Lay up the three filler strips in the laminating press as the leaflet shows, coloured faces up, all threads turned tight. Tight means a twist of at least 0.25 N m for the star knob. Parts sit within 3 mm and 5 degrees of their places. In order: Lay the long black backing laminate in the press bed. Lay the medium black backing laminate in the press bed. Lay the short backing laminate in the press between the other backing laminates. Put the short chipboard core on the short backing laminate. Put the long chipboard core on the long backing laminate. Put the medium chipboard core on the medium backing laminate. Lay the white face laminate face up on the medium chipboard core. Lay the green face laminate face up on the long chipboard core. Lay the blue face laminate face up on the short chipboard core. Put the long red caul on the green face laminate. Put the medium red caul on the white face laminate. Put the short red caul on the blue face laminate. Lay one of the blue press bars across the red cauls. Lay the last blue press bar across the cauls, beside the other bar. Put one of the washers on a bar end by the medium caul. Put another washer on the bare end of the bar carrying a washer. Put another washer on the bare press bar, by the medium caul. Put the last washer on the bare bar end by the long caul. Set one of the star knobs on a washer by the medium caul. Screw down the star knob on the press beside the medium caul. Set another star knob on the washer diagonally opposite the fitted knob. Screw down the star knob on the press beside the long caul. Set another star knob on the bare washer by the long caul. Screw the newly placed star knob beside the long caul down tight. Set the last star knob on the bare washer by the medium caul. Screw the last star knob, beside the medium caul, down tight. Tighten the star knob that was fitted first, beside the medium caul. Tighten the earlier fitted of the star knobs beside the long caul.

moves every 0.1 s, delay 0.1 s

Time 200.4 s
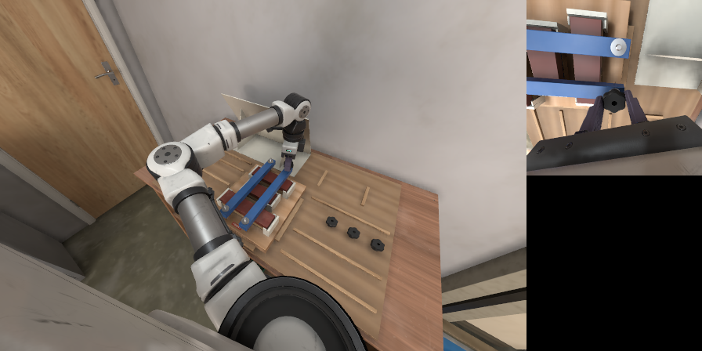C546 R522616375500600500544500590037e453566319

R500500499500552500500
R500500499500552500500
R500500499500552501500
R500500499500552501500
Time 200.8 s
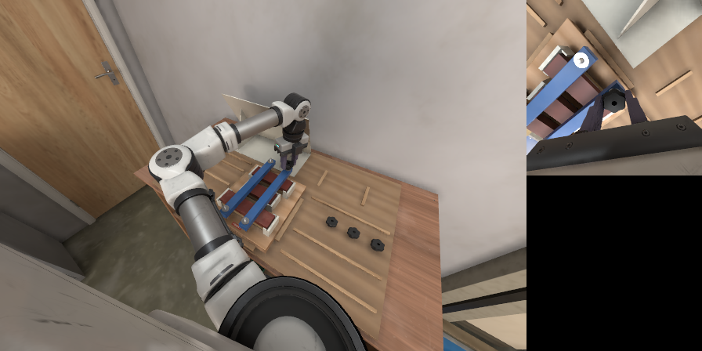C546 R522616375500600500594500533037e453568319

R500500499500552501500
R500500499500552501500
R500500499500552501500
R500500499500549501500
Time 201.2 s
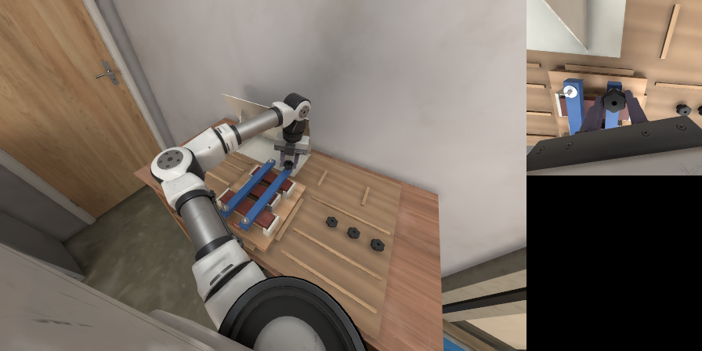C546 R522616375500600500590500456037e453570319

R500500499500531501500
hold
hold
hold
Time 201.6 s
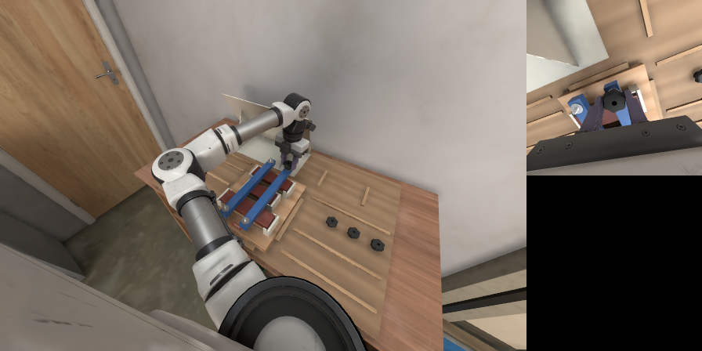C546 R522616375500600500575500433037e453570319

R500500499500500501511
hold
hold
hold
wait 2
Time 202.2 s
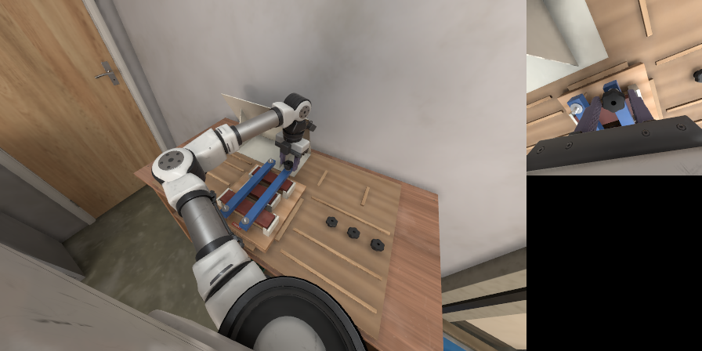C546 R522616375500600500574500433048e453570320

R499500500500488500500
R499500500500467500500e501501501
R500500500500453500500
R501500500500448500500
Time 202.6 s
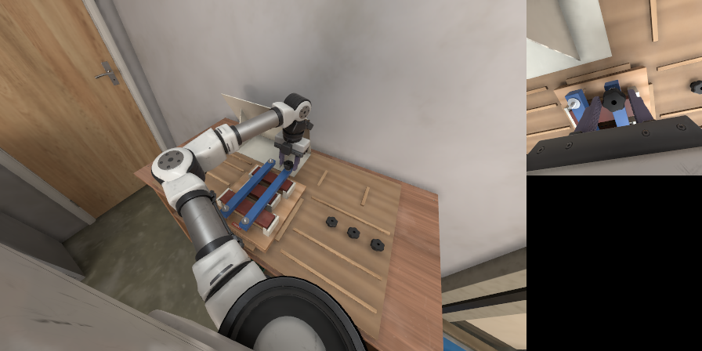C546 R522616375500600500592500461048e453570319

R500500500500448500500
R500500500500448500500
R499500500500448500500
R500500500500448500500
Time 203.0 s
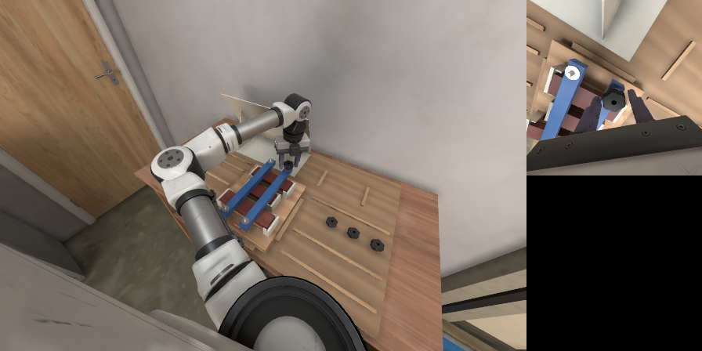C546 R522617375500600500593501537048e453568319

R500500500500448500500
R500500500500448500500
R500500500501448500500e499498499
R500500500501449500500
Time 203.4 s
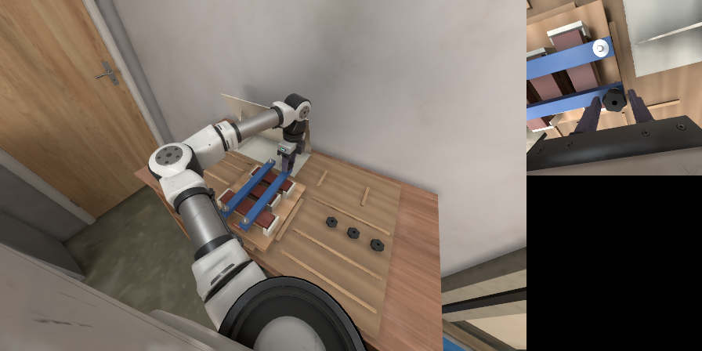C546 R522617375500600500539500592048e453566319

R500500500500449500500
R500500500500448500500
R501500500500448500500
R500500500500448500500
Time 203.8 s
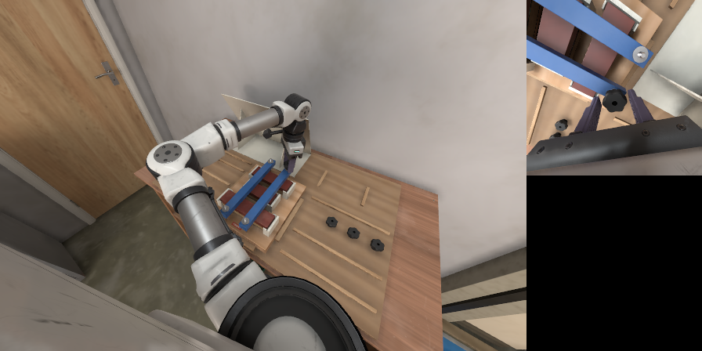C546 R522617375500600500463500593048e453563318

R500500500500460500500
R500500500500481500500
R500500500500495500500
hold
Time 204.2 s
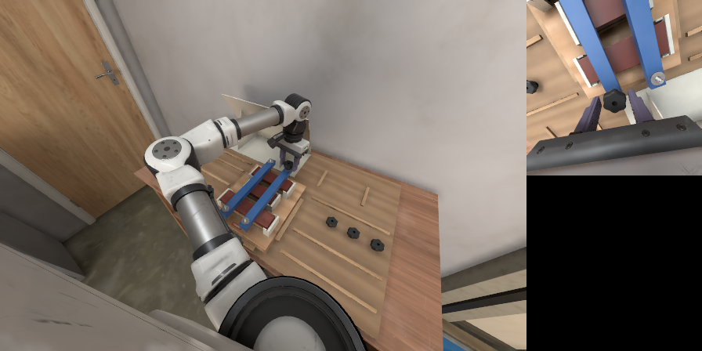C546 R522617375500600500425500566048e453562318

R500500500500500500480
hold
hold
hold
hold
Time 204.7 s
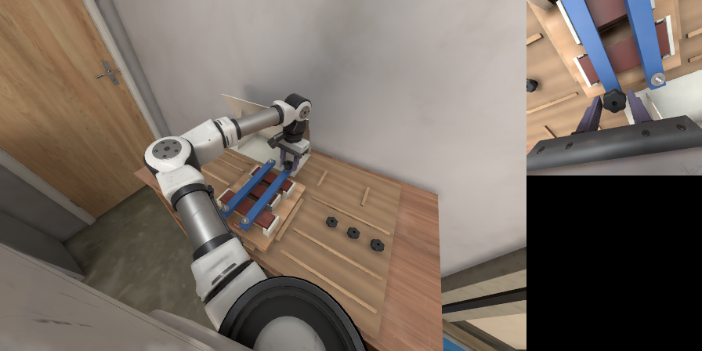C546 R522617375499600500425500566037e453562318

hold
R500500500500512500500
R500500500500533500500
R500500500500547500500
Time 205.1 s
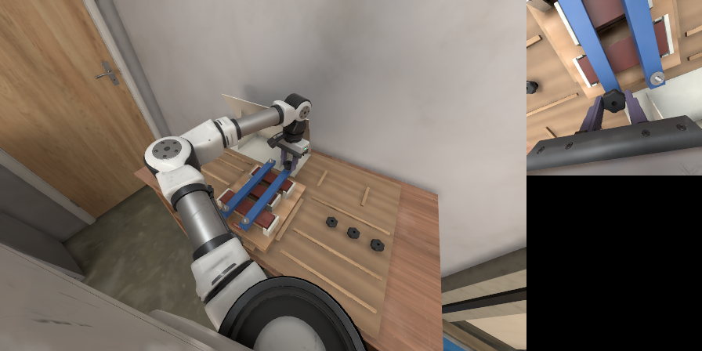C546 R522617375499600500435500576037e453562318

R500500500500551500500
R500500499500552500500
R500500499500552500500
R500500499499552500500
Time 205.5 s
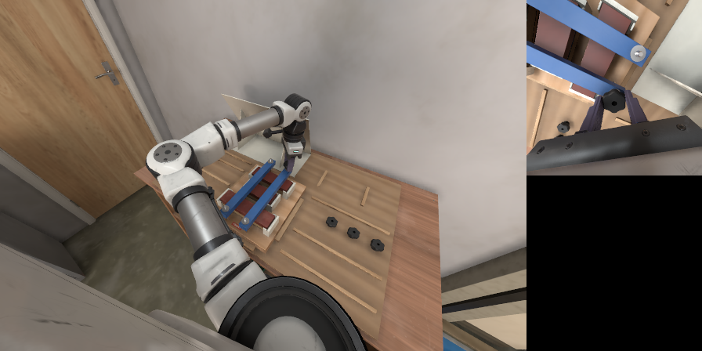C546 R522617375499600500506500600037e453565318

R500500499499552500500
R500500499499552500500
R500500499499552500500
R500500499499552500500e501509502
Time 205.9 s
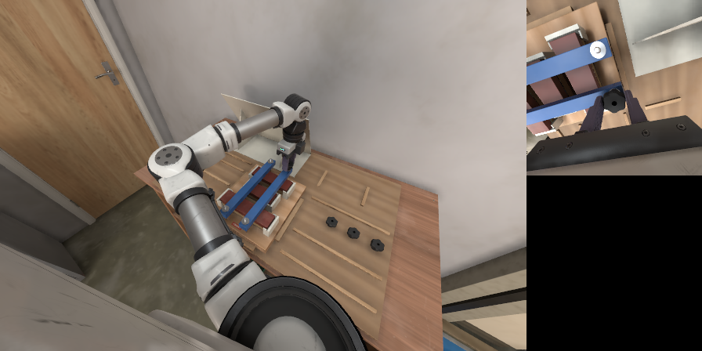C546 R522617375500600501575500566037e453567319

R500500499499552500500
R500500499499552500500
R500500499499552500500
R500500499499552501500
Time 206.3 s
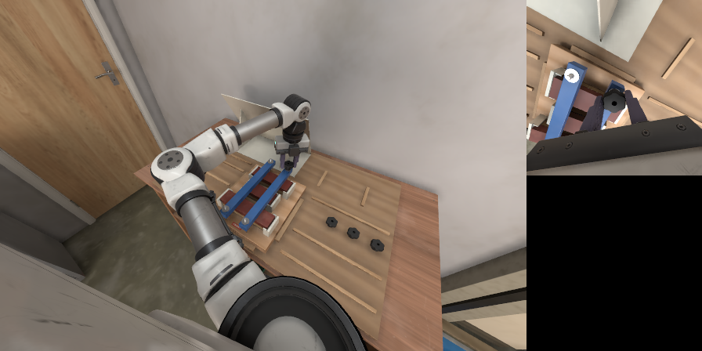C546 R522617375500600500600500494037e453570319

R500500499499552501500
R500500499500541501511
R500500499500520500500
hold
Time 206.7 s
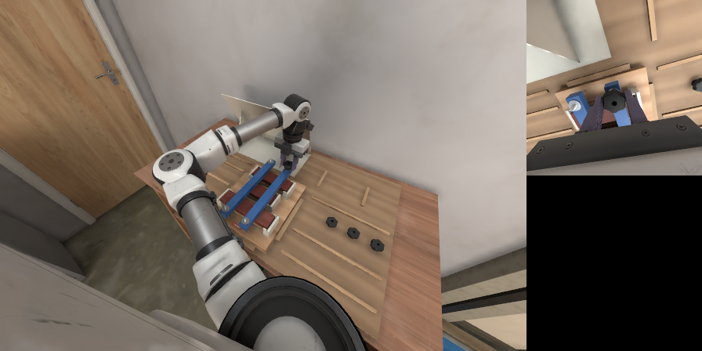C546 R522617375500600500575500434037e453571319

hold
hold
hold
R500500500500488500500
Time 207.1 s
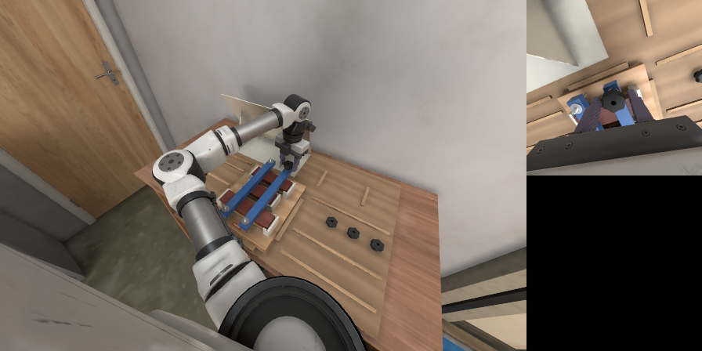C546 R522617375500600500575500433048e453571319

R500500500500467500500
R500500500500453500500
R500500500500449500500
R499500500500448500500
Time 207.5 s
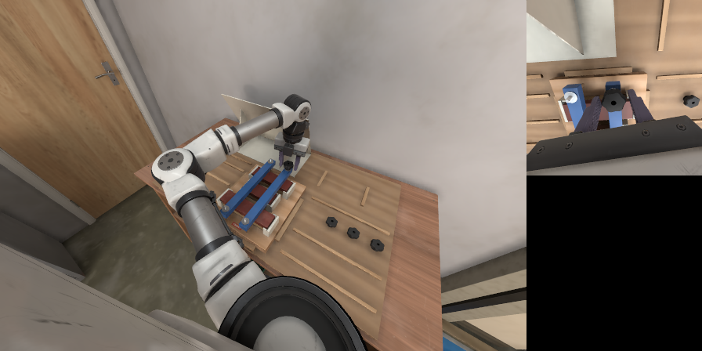C546 R522617375500600500598500479048e453569319

R499500500500448500500e500500500
R500500500500448500500
R501500500500448500500
R500499500500448500500
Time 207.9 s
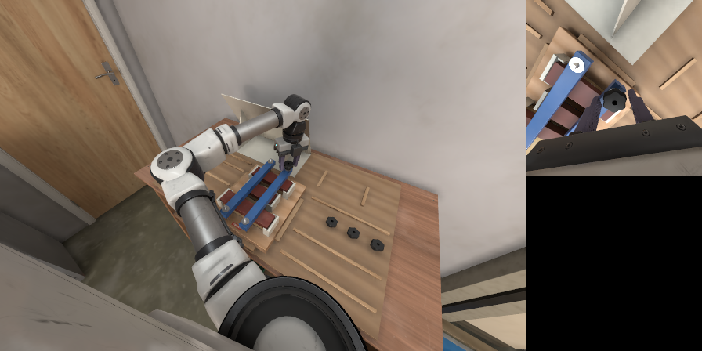C546 R522617375500600500584500555048e453568319

R500500500500448500500
R500500500500448500500
R500500500500448500500
R500500500500448500500
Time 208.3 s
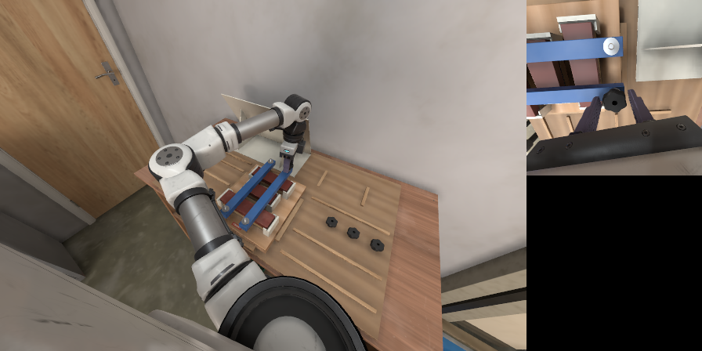C546 R522617375499600500520500598048e453566319

R500500500500448500500
R500500500500449500500
R500500500501449500500
R500500500501460500500
